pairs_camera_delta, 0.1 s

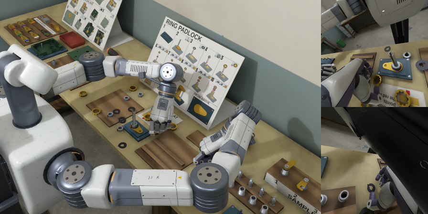R 168 206 1213, 0 86 51, -100 5 -8, 23, tips 16 21 107, 17 73 108, 6 44 74, -10 40 66, -21 39 59. L -19 81 1358, -10 70 71, 24 -67 70, 27, tips 16 -18 106, 16 -76 108, 6 -44 75, -10 -40 66, -22 -39 59. Base. Camera 952, 1 -77 -64

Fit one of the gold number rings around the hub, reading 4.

R: position x=+0 y=+0 z=+0 grip=+1 thumb thumb_x=+0 thumb_y=+0 thumb_z=+0 middle middle_x=+0 middle_y=+0 middle_z=+0 ring ring_x=+0 ring_y=+0 ring_z=+0 little little_x=+0 little_y=+0 little_z=+0 | L: position x=+0 y=+2 z=+2 grip=+1 thumb thumb_x=+0 thumb_y=+0 thumb_z=+0 index index_x=+0 index_y=+0 index_z=+0 middle middle_x=+0 middle_y=+0 middle_z=+0 ring ring_x=+0 ring_y=+0 ring_z=+0 little little_x=+0 little_y=+1 little_z=+0 | base forward=+0 left=+0 turn_left=+0.0
